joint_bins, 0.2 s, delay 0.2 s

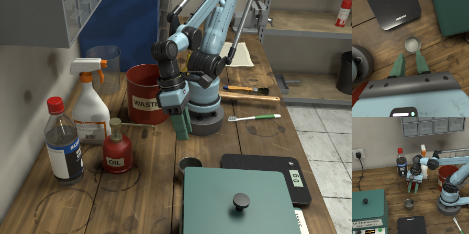R joints -58 -29 113 21 87 69, 53 225 132, -27 23 -94, 22 96 17, 30. Camera 74 904 679, 0 -80 -59, -100 -4 4

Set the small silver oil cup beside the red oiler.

129 134 143 133 129 150 83
